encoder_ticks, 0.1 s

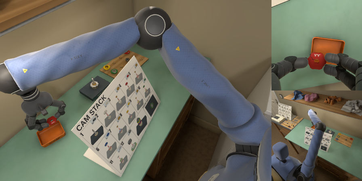R joints 130 -5 -122 72 -70 49 84, 813 176 86, -1 -1 -100, 17 99 -1, 35, tips 0 -31 159, 15 27 160, -15 27 160. Torso joints 335. Base. Camera 245 228 738, 44 -49 -75, -77 -64 -3
3532,1988,664,2870,1250,2603,3008,35,0,-31,159,15,27,160,-15,27,160,335,0,0,2048

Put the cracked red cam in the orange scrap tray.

3510,1965,681,2863,1256,2578,3059,20,0,-23,156,15,21,158,-15,21,158,335,0,0,2048
